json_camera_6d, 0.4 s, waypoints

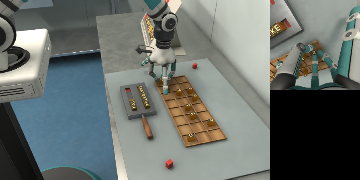R 109 -49 1065, 0 80 60, 93 -22 29, 16, tips 0 -16 147, 113 -37 129, 9 12 147, -9 14 148, -111 -36 131. Base. Camera 656, -4 -79 -61
{"arm": {"position": [0.109, -0.049, 1.065], "rotation": [-0.369, -0.557, 0.744, 0.929, -0.223, 0.295], "gripper": 0.016, "thumb": [0.000, -0.016, 0.147], "index": [0.113, -0.037, 0.129], "middle": [0.009, 0.012, 0.147], "ring": [-0.009, 0.014, 0.148], "little": [-0.111, -0.036, 0.131]}, "base": [0.000, 0.000, 0.000]}

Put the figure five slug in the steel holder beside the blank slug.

{"arm": {"position": [0.108, -0.065, 1.053], "rotation": [-0.369, -0.557, 0.744, 0.929, -0.222, 0.295], "gripper": 0.013, "thumb": [0.000, -0.015, 0.147], "index": [0.110, -0.035, 0.132], "middle": [0.008, 0.012, 0.147], "ring": [-0.008, 0.011, 0.147], "little": [-0.110, -0.036, 0.131]}, "base": [0.000, 0.000, 0.000]}
